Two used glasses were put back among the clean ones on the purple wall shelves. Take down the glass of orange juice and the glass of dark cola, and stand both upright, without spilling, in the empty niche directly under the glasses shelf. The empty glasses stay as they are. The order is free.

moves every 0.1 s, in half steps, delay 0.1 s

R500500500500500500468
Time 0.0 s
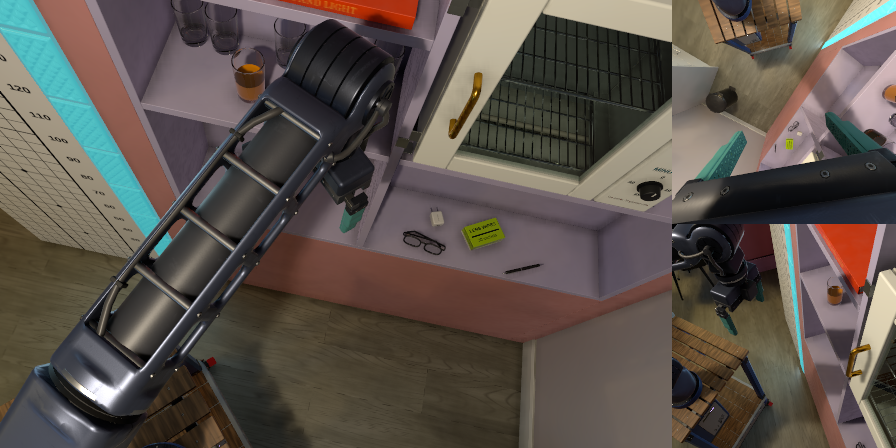C567 R510650317500600500443500582110e440634222

R496506507503498497500
R490514518507494492500
R482526532513488483500
R476536545518482476500
R470542549523480473500
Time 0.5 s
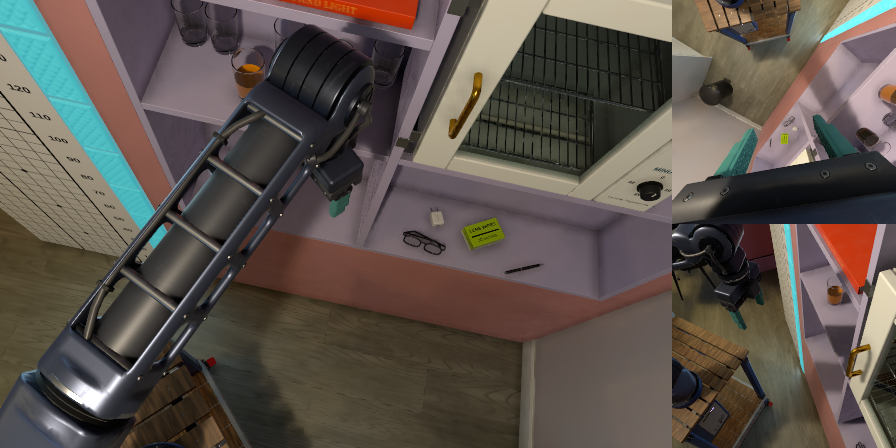C567 R507655322509599507438500579078e437633218

R469544553525478472500
R469542553527478473500
R469540555527476473500
R469538553529476473500
R470538551529476473500
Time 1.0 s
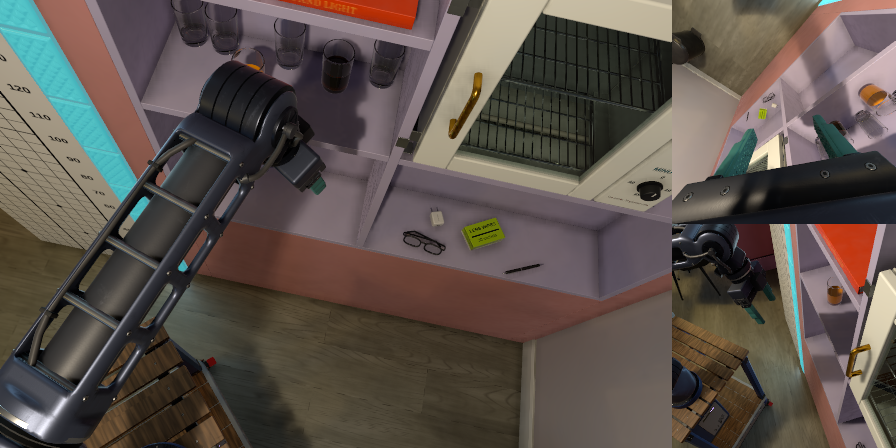C567 R500665335526592530425500566078e429633208

R469538553530478476500
R467538555532478478500
R467538555534476479500
R467538555533476481500
R464538556533476481500
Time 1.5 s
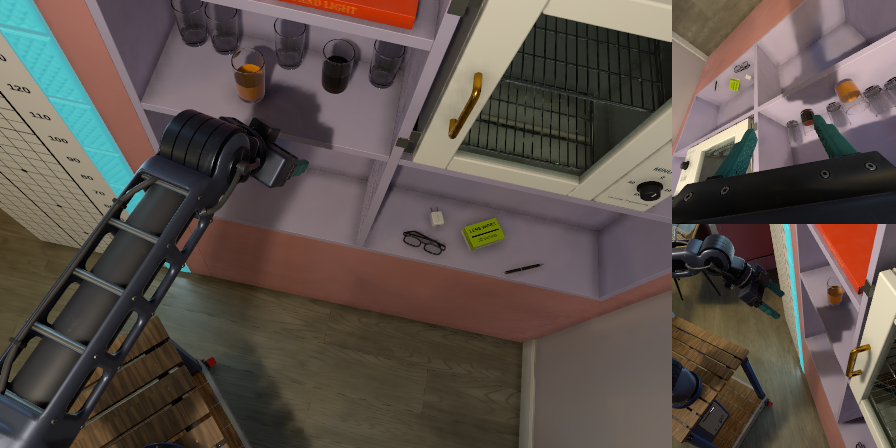C567 R493674348533576556414500551078e424634200

R462538555534476483500
R462540557536476484500
R459544559536478484500
R455548564536478486500
R449552570538478486500
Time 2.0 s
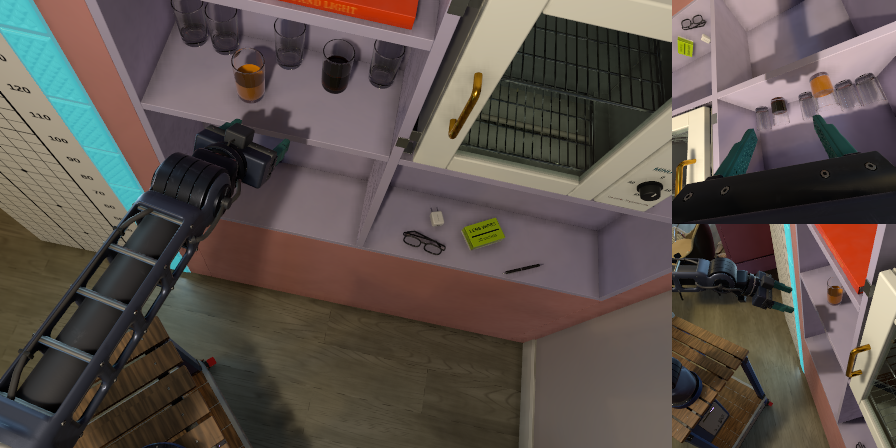C567 R483683361530553579406500535078e424634198

R450556575536482490500
R451556577534486492500
R456556583527488494500
R462558591518490495500
R471554589509492497500
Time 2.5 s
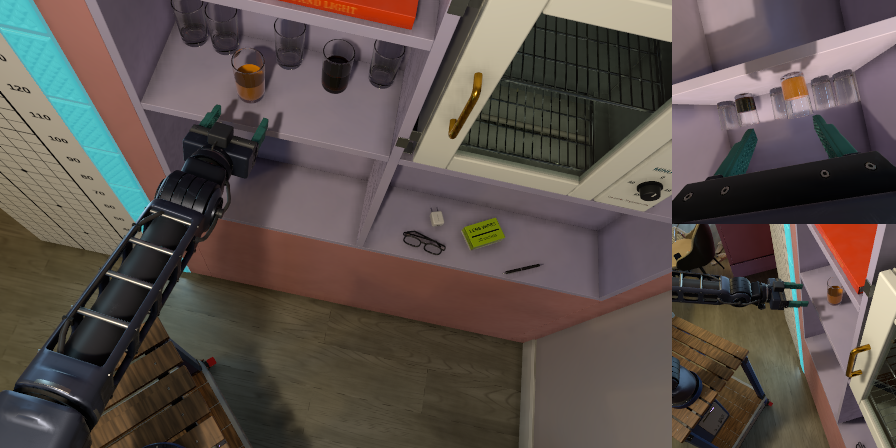C567 R473696380522531592403500524078e434633211

R485540577
R496524555
R499510529
hold
hold
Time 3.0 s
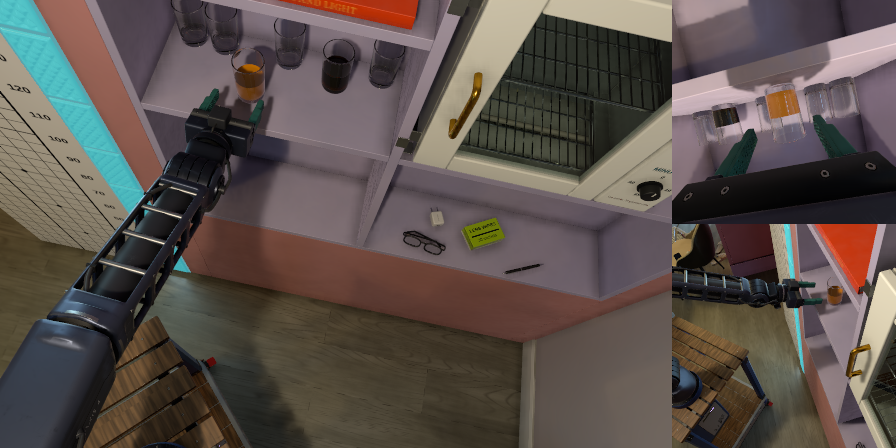C567 R472702391521530593402500522078e436634224

hold
R502506515
R504514535
R509516559
R514510569
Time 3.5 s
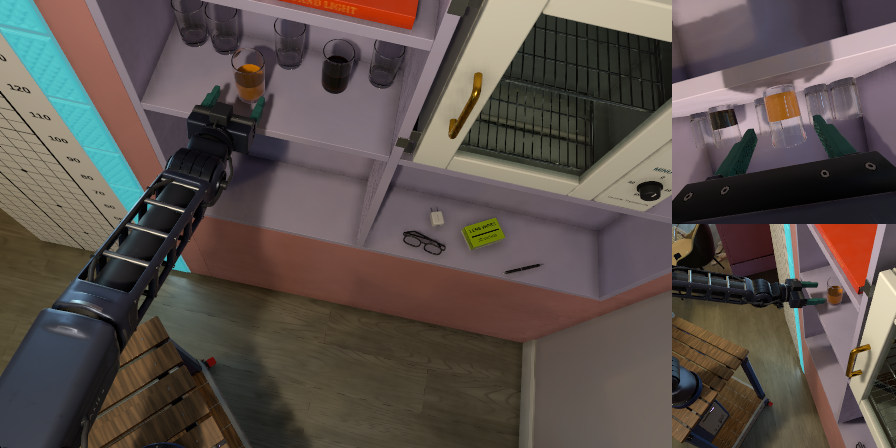C567 R472704396521530593402500522078e437634230

R516506570
R515504561
R511502547
R508500536
hold
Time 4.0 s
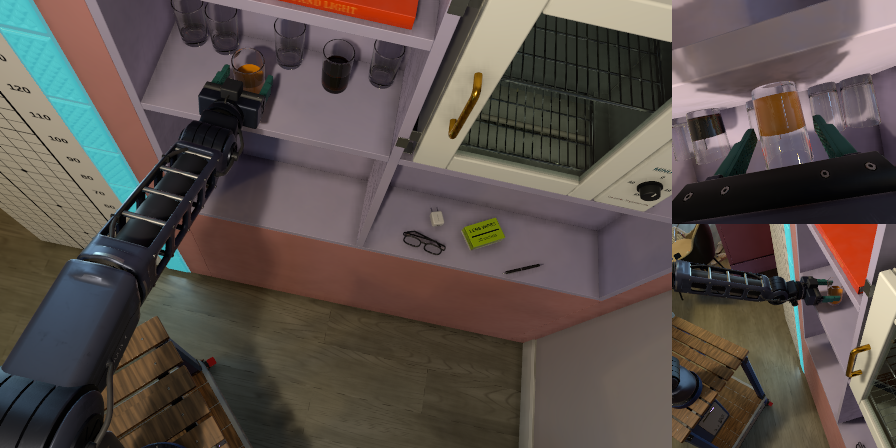C567 R475704410521530593402500522078e439637243

R501500509
hold
R500500500502500501475
hold
hold
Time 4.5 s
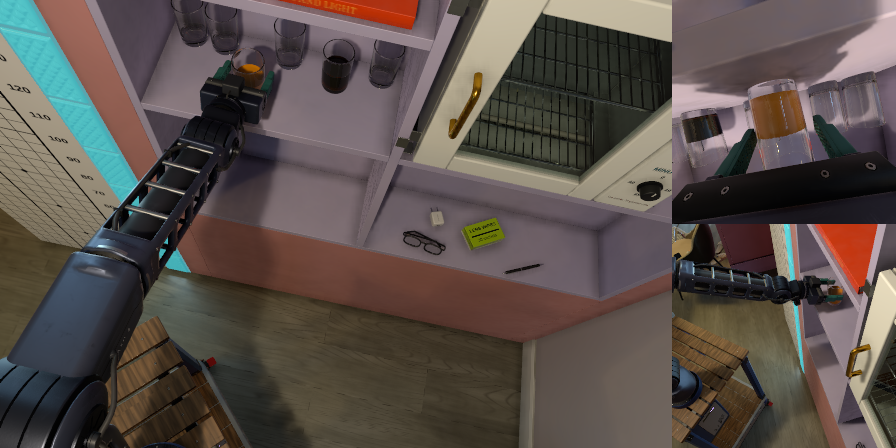C567 R476705411521529593402500522078e439637244

hold
hold
hold
R500498500
R499492498
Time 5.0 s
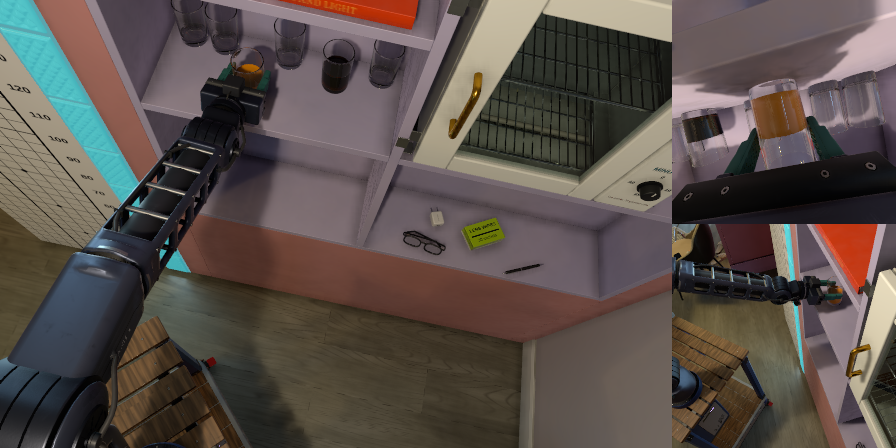C567 R476705411521529593402500522061e439637244

R498484493
R495476482
R495476475
R496482480
hold
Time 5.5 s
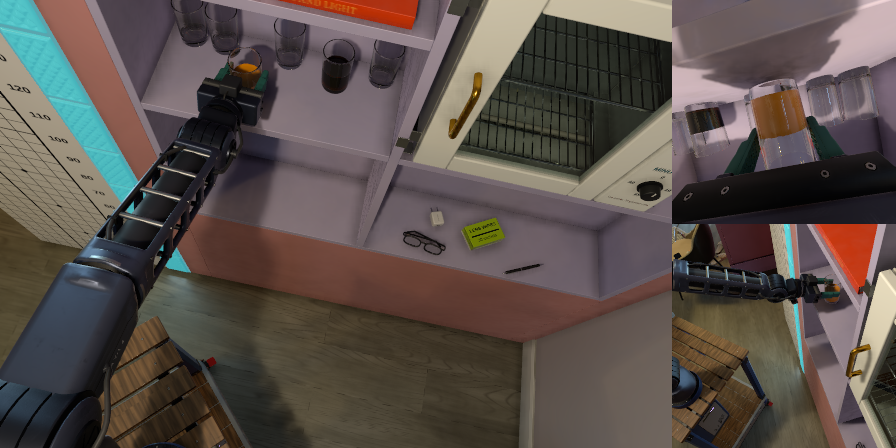C567 R475701407521529593402500522061e438636239

hold
hold
R496490478
R489482453
R483474419
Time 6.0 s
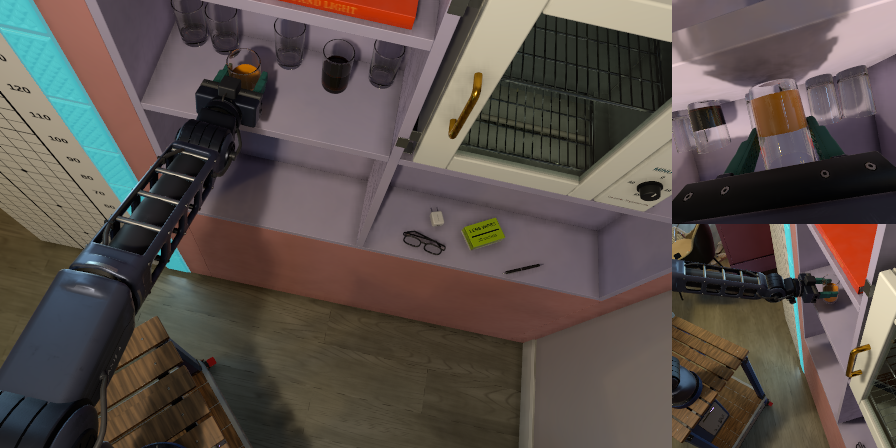C567 R474699403521529593402500522061e438635235

R480480400
R479490385
R477510384
R482548402
R487584427498502499500
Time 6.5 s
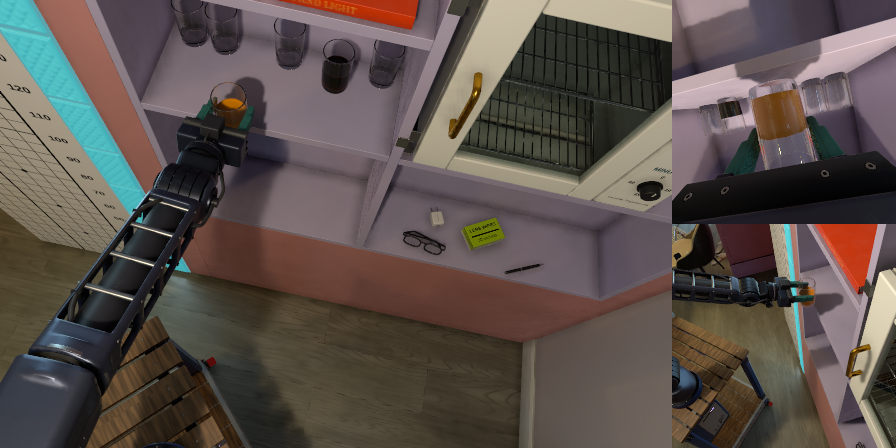C567 R469699379521529594402500522061e434633211

R493612460
R497622482
R499626502
R500628508
R500626513
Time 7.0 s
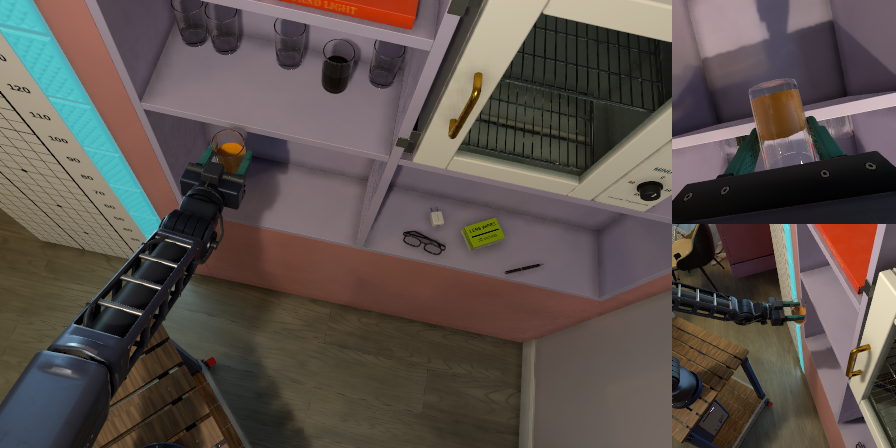C567 R468727375522529593403500523061e435633223

R500626513
R502626515
R504626516e516528626
R503626518
R501626517
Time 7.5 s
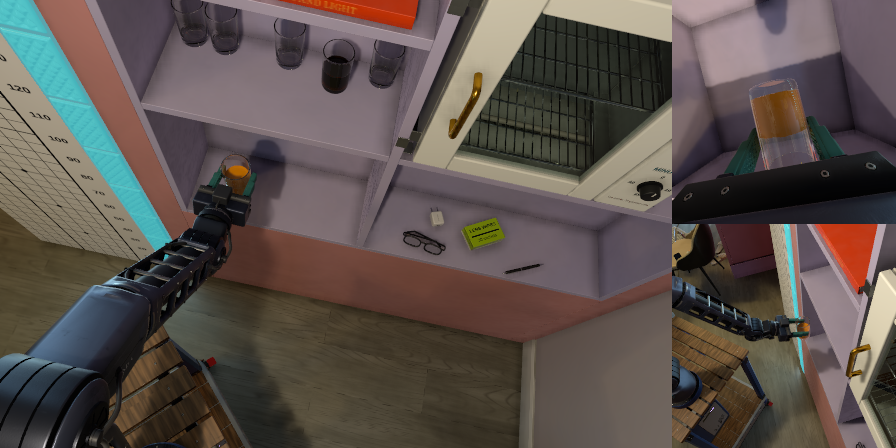C567 R469757378521529593403500522061e440639250

R505624518
R503626518
R503626518
R503626518
R505624518e517582629
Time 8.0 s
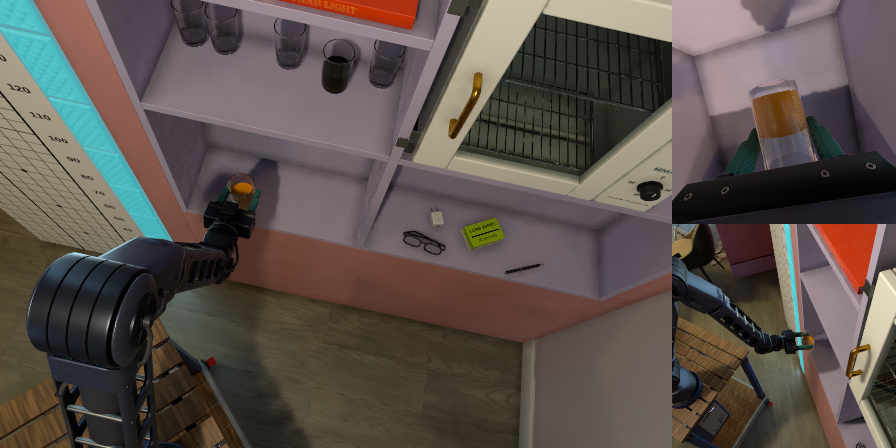C567 R469786383522529593403500523061e445653281

R505624518e516590626
R503624518e516596620
R503626518e518602612
R501622517e518604606
R502616515e516602593
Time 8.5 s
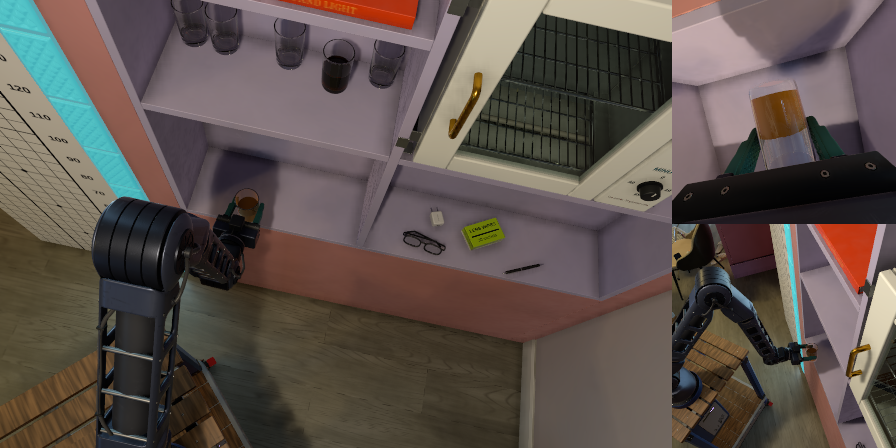C567 R470815387522529593403500523061e450675309

R502594513e513586573
R501568509e510564551
R501538504e504536526
hold
hold
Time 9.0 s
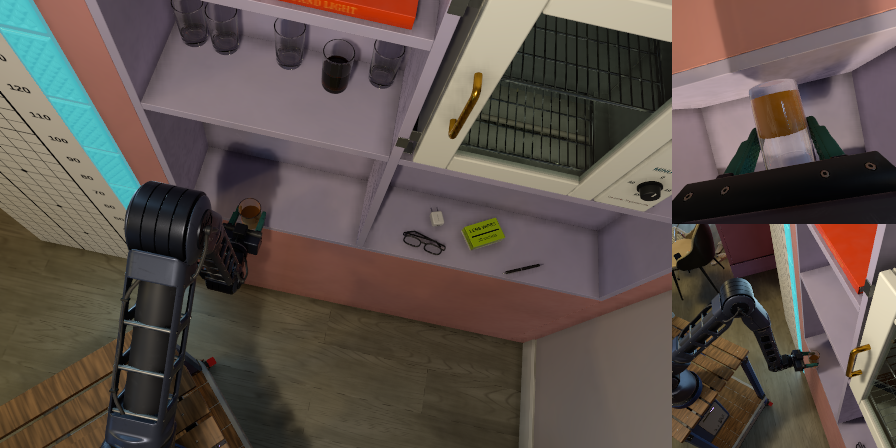C567 R471830389522529593403500523061e452688320

hold
R505500525
R511506552502498501500
R519512583
R521516594
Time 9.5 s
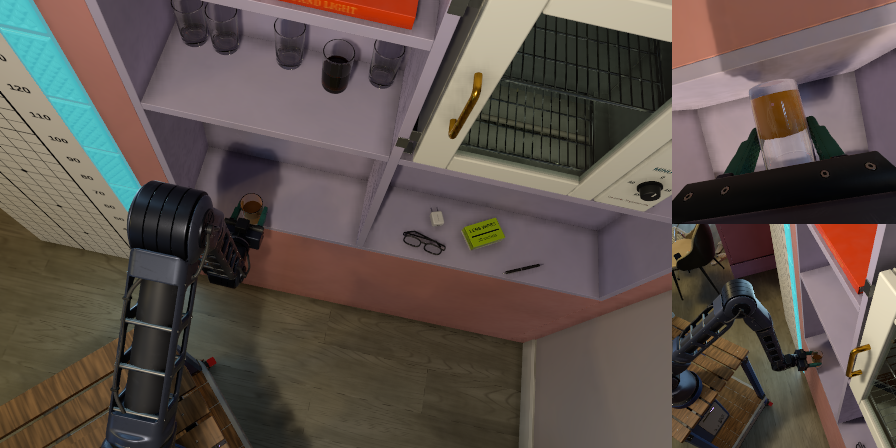C567 R473831397521529593402500522061e453691321

R518518585
R513522560
R507524531
R502522513500498500517
R499514502
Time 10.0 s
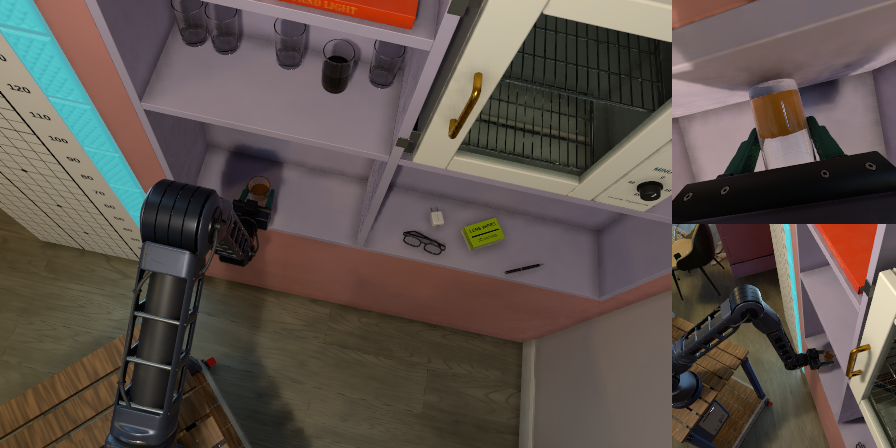C567 R475836410521529593402500522061e454698326

hold
hold
hold
hold
R496486480
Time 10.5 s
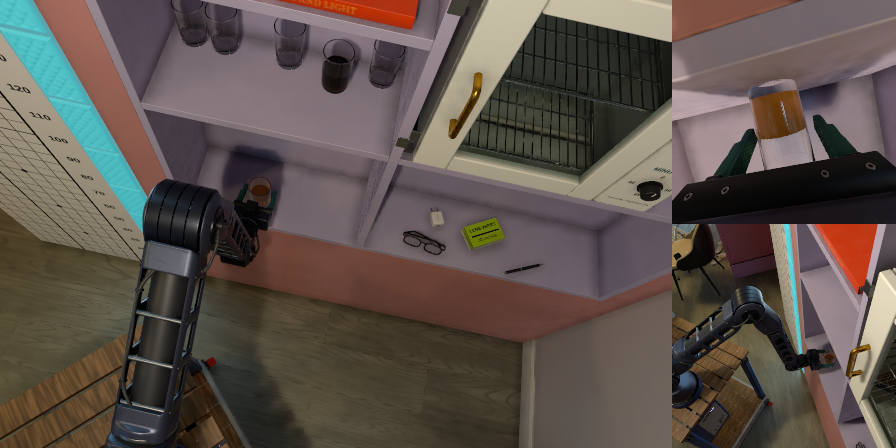C567 R475837410520529594402500521078e455699326

R493468460501500498500
R491440439
R494420431500502500500e483418445
R500398431500502500500
R507390442500502500500
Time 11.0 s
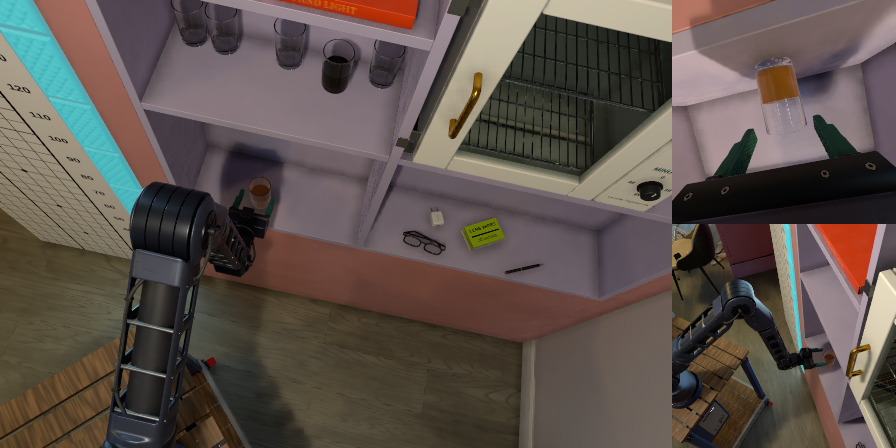C567 R474823397521529594402500522078e452684316

R517382451500502500500
R519380460500504500500
R521378465
R523378467
R524376468500502500500
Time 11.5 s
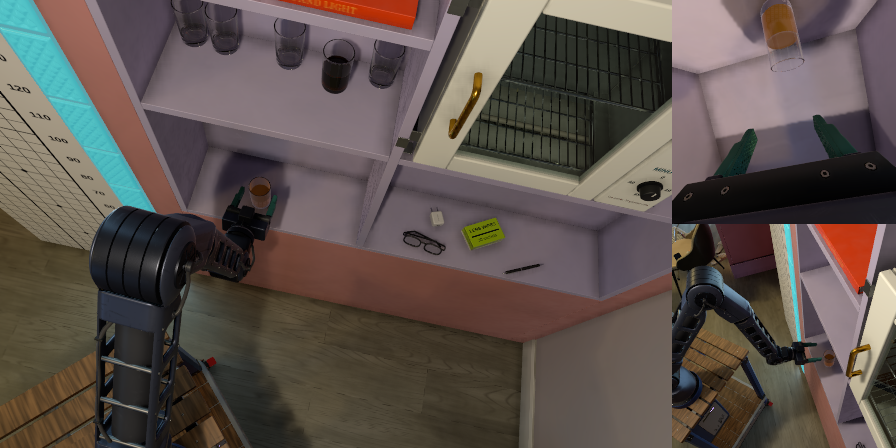C567 R478796387523529593403500524078e451661292

R524376470500504500500
R524376470
R526376470500504500500
R528376471
R527376473500504500500
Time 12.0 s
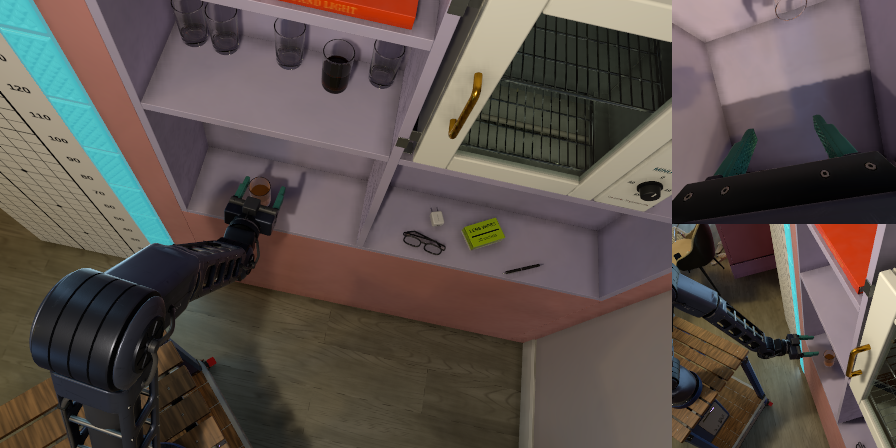C567 R484767380525529592403500526078e447644263

R527376473
R525376474500504500500
R528376475
R527376479500504500500
R531374482
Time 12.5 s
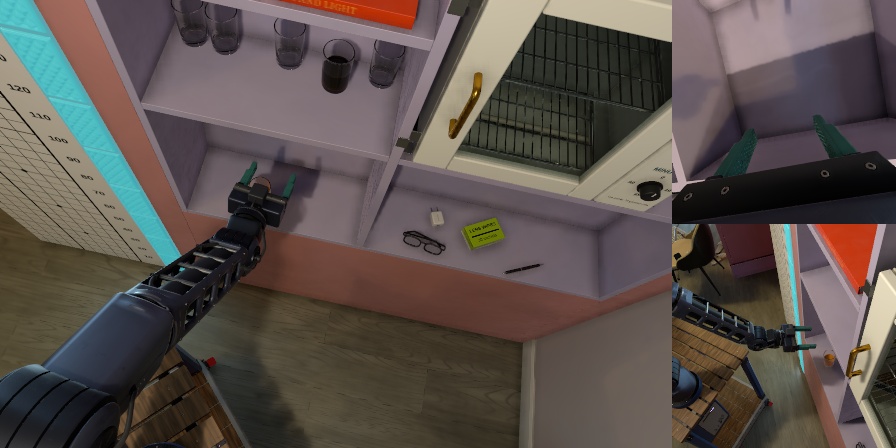C567 R490738374527529592404500529078e441635236

R531376488500504500500
R539380503500506500500
R542386525500508500500
R550406555500508500500
R553426579500508500500
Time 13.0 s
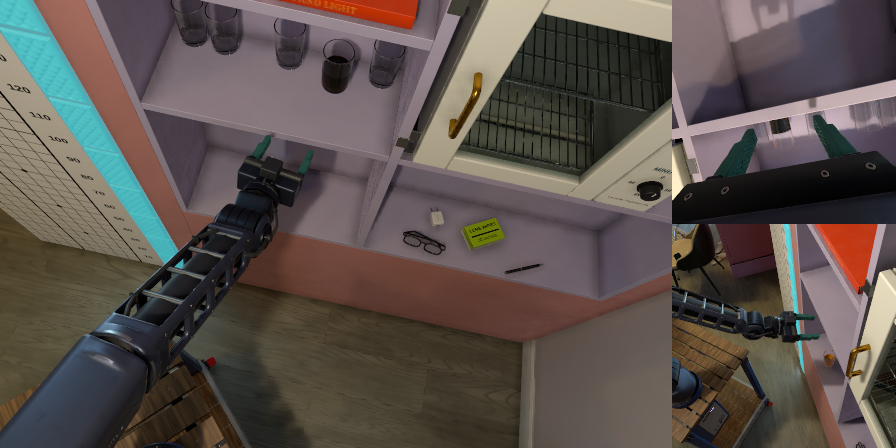C567 R499712377532529590406500533078e438634224

R556448597500508500500
R552458597500508500500
R543472584500508500500
R531480562
R517490534
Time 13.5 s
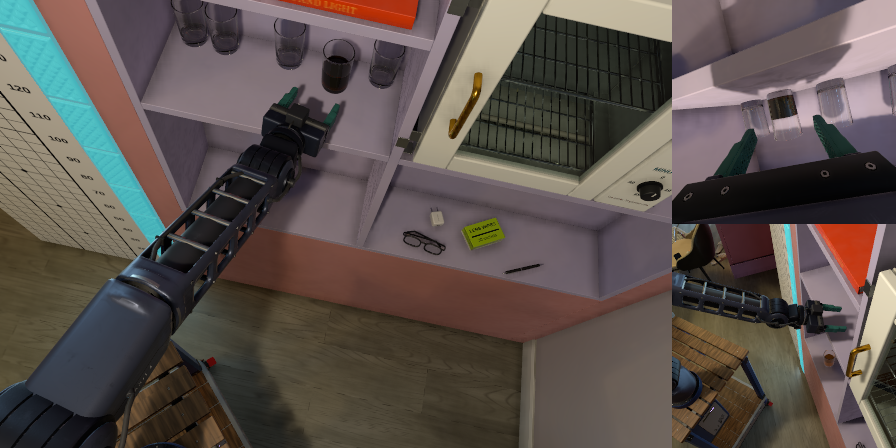C567 R510703397537530588408500538078e443636239

R506494514
hold
hold
hold
R507506517
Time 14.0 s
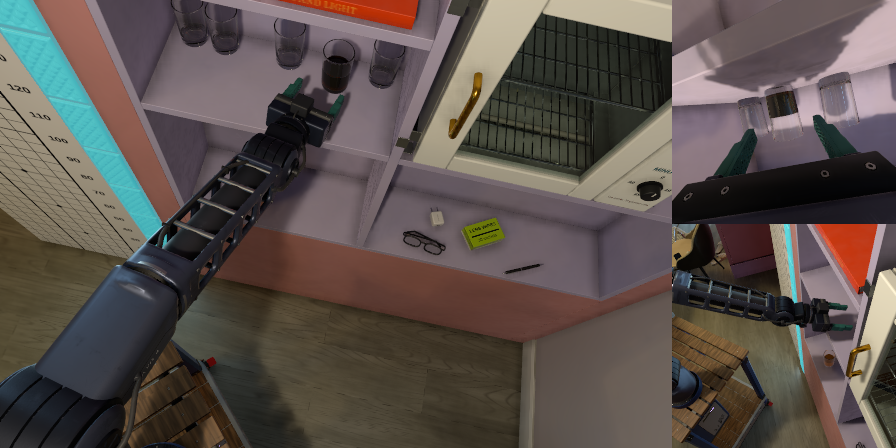C567 R511702399537529588408500539078e444637241

R516510536
R529512563e514518565
R533508577e518524577
R530506578e522524573
R528504565e524522559
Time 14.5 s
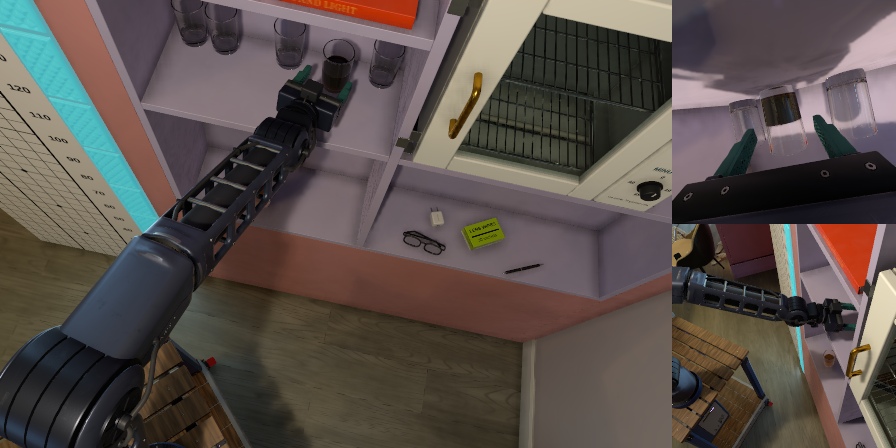C567 R517704413537529588408500539078e447641254

R520502550e520518546
R516502538e515514534
R508500521e507508519
Re504504507
hold
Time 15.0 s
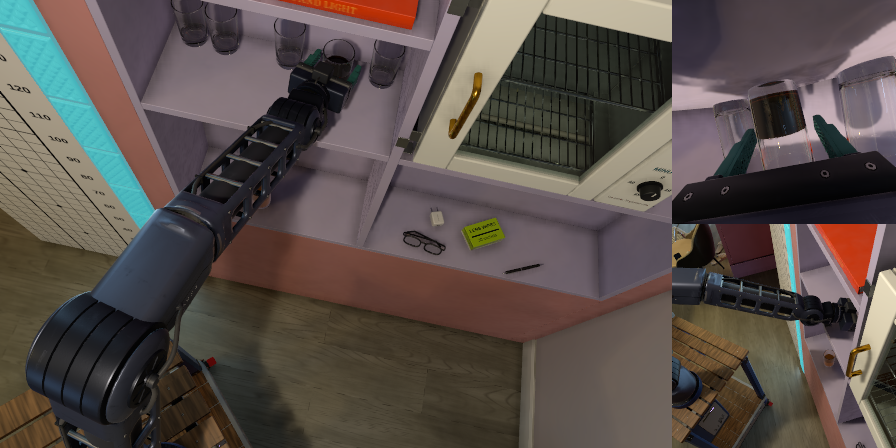C567 R520705420537529588408500539078e450644261

R500498500500500500475
hold
hold
hold
hold
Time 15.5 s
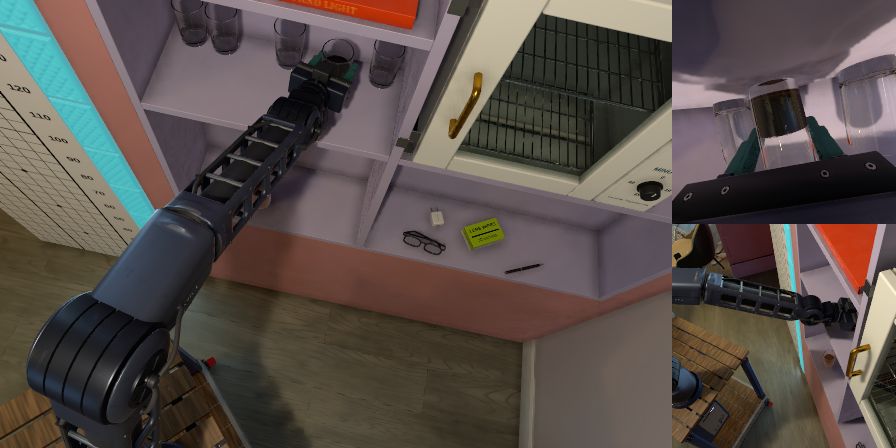C567 R520704420537529588408500539061e451644261

hold
hold
R499492498500500500490
R496484493
R493476483
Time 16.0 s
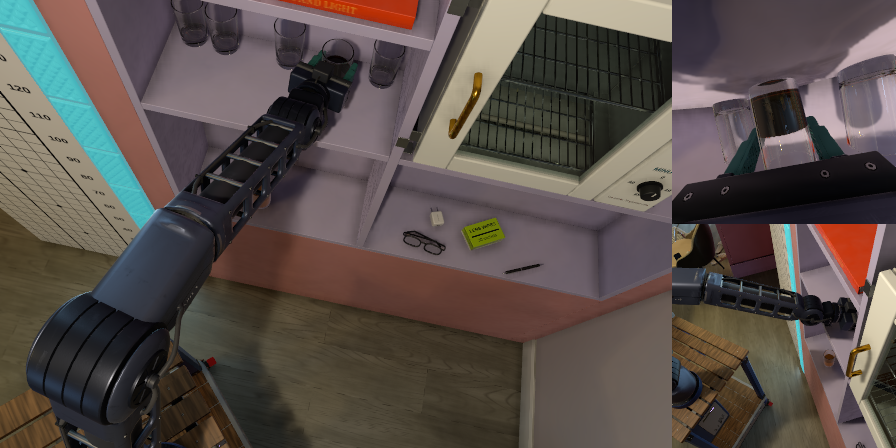C567 R520703420537529588408500539061e450643261

R491476476
R493482481
R497490491
hold
hold
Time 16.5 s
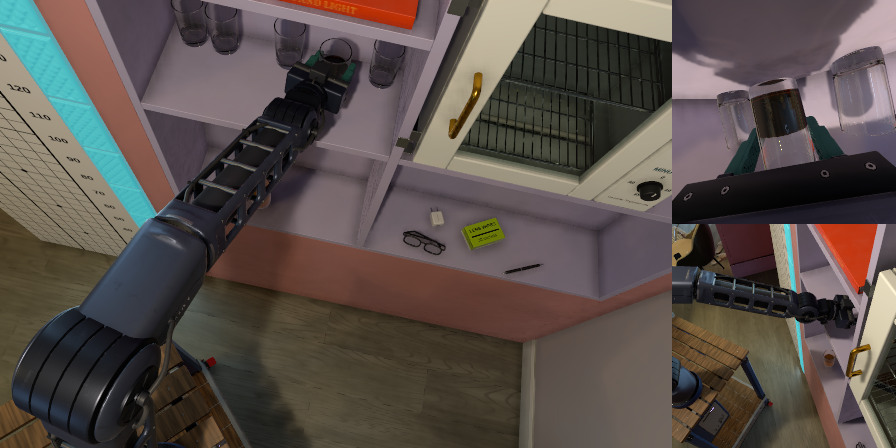C567 R519700417537529588408500539061e449642257

R492490479
R484482457
R475474425
R472476406
R472478387500502500500
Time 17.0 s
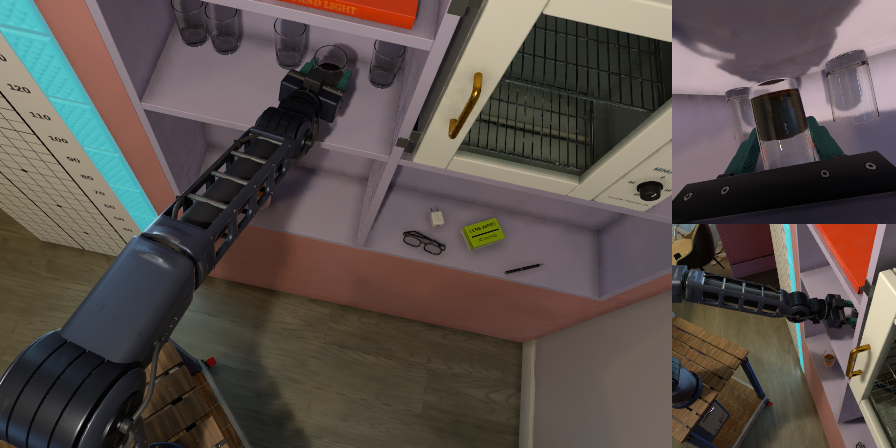C567 R515697405537529588408500539061e445638245

R473484383
R474494379
R476504380
R479522385
R481546396500502500500
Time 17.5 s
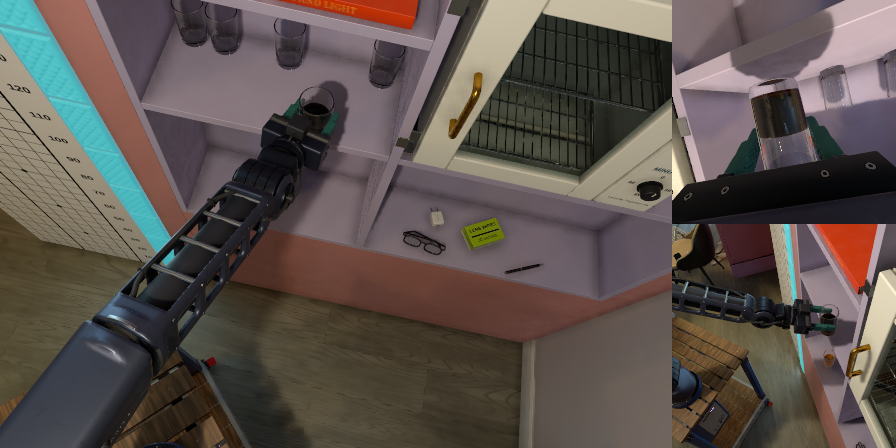C567 R509696378538529588408500539061e437633221

R488576421
R493600448
R497618476
R500624492
R502624507
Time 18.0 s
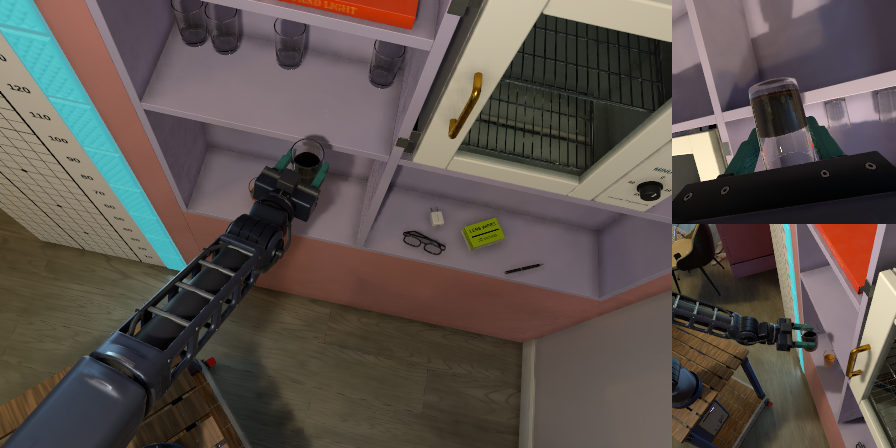C567 R507719366539529588408500540061e438633221

R504622514
R506622521
R507620525
R508620530e537530620
R508618534
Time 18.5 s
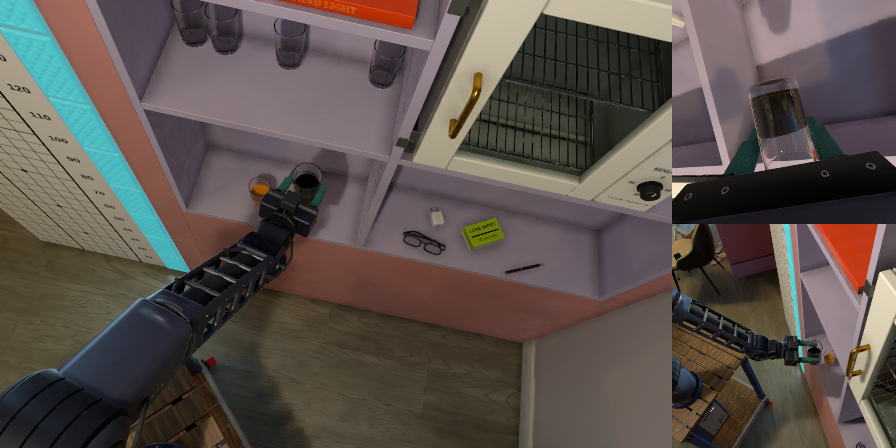C567 R508747371539529588409500540061e447638245

R509618538500498500500
R509616540
R509616540
R508616542
R509616545
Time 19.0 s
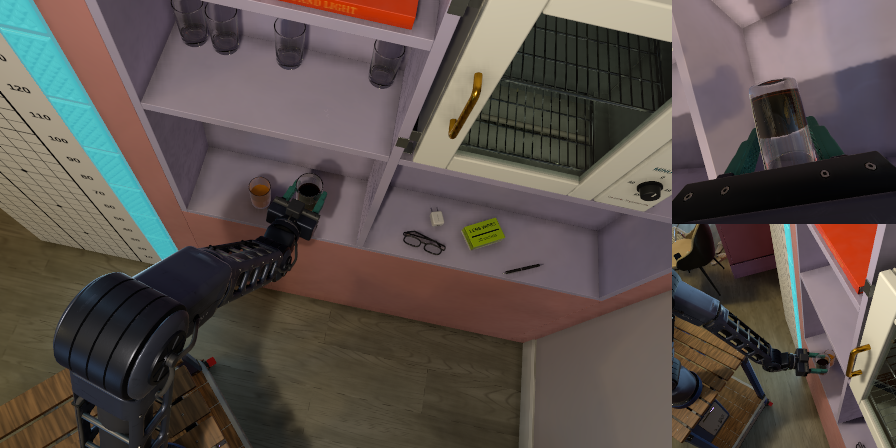C567 R511775381538529588408500540061e456650273

R509614545e532576614
R508614542e529580611
R508614542e529586605
R510616543e532590600
R510616543500498500500e532594593
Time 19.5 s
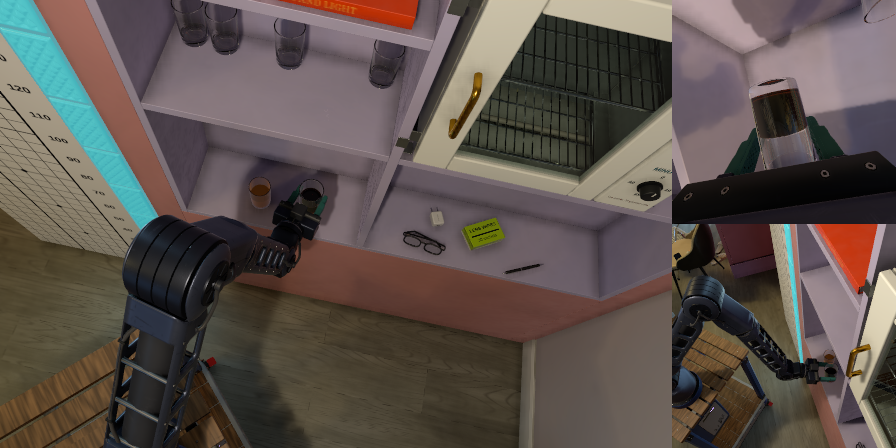C567 R513802391538529588408500540061e464669299

R511616541
R511614539
R510610535
R512600531
R508580521
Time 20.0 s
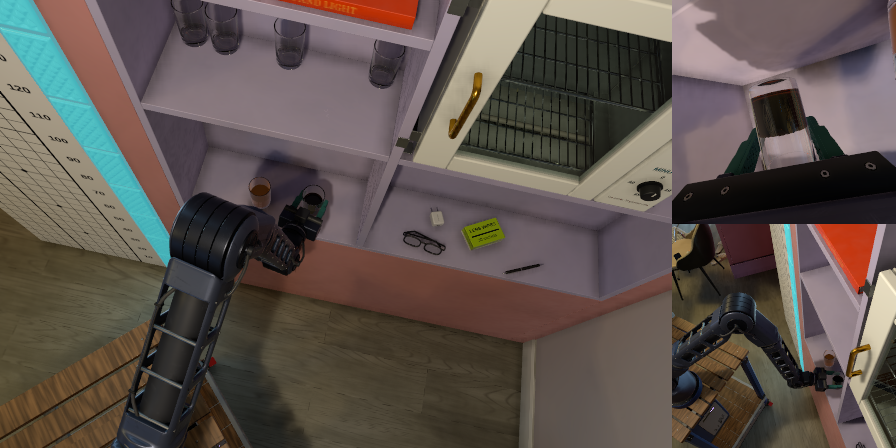C567 R516828400537529588408500539061e471691317

R504556514
R500534506
R499524502
R499512502
hold
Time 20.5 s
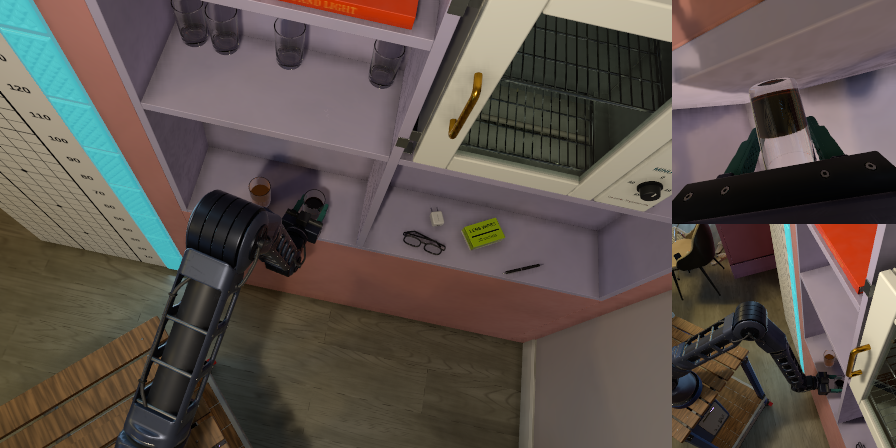C567 R516837402537529588408500539061e473700322

hold
R500498500
hold
hold
hold
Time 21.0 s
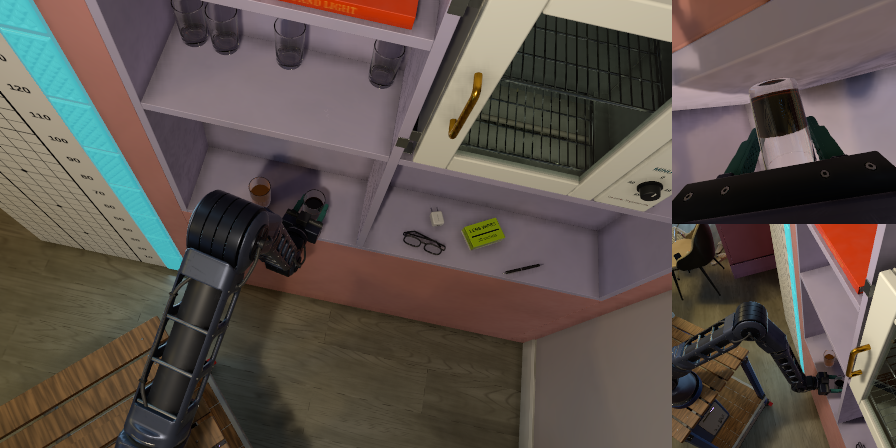C567 R516837402537529588408500539061e473700322

R500500500500500500517
R499500498
R493494481
R483484461
R472472435
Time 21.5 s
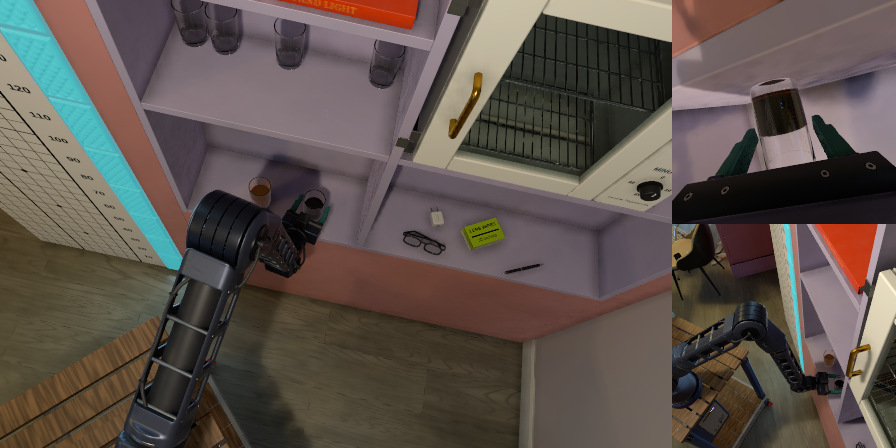C567 R515836399537529588408500539078e473698321

R465464416
R462460407
R463460409
R468468426
R477476445
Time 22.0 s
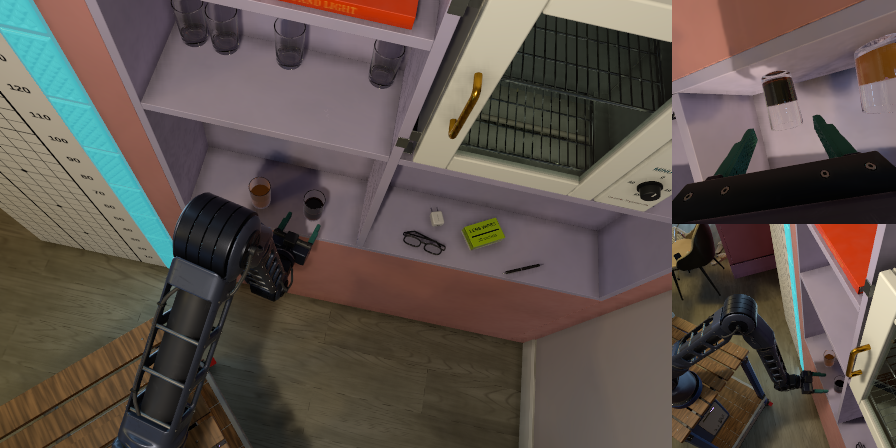C567 R507827379537529588408500539078e470687313

R487488469
hold
hold
hold
hold
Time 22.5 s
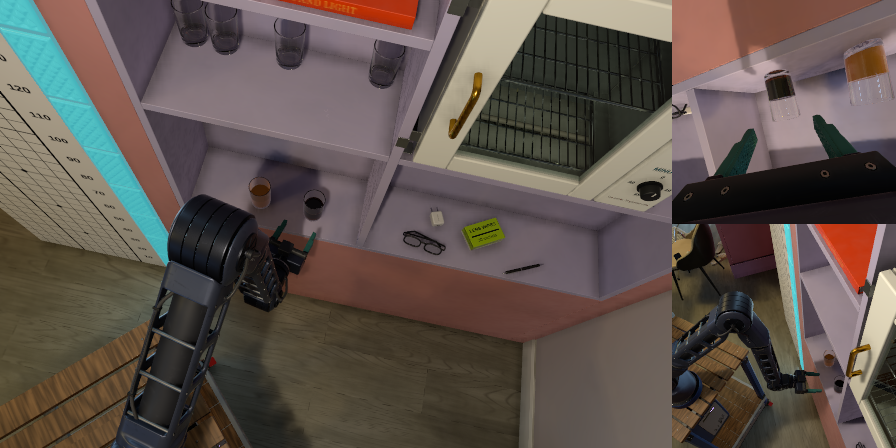C567 R505826375537529588408500539078e470685312

hold
hold
R500498500
hold
hold
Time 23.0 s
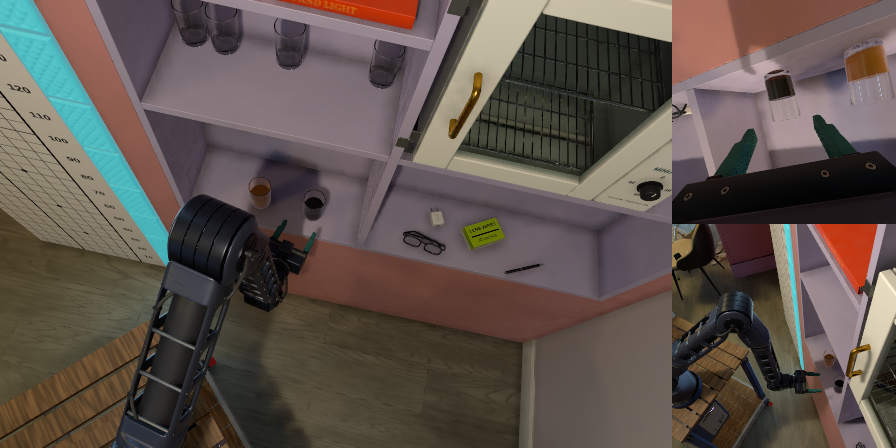C567 R505826375537529588408500539078e470685312

hold
hold
hold
hold
hold
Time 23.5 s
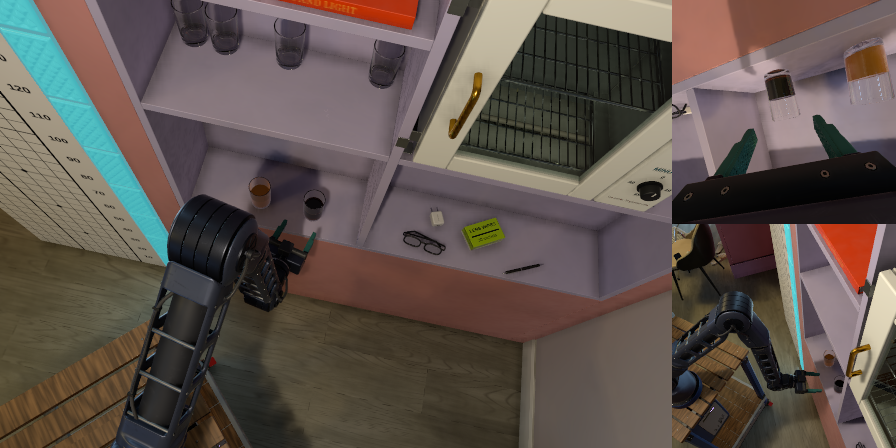C567 R505826375537529588408500539078e470685312

hold
hold
hold
hold
hold
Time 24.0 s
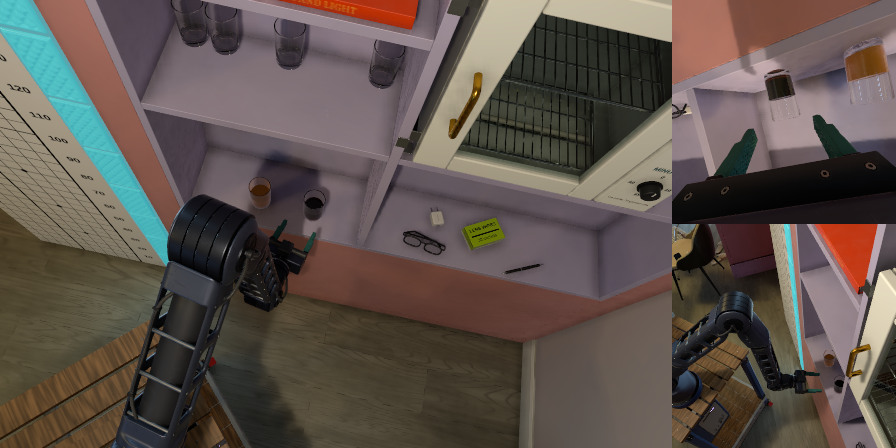C567 R505826375537529588408500539078e470685312

done
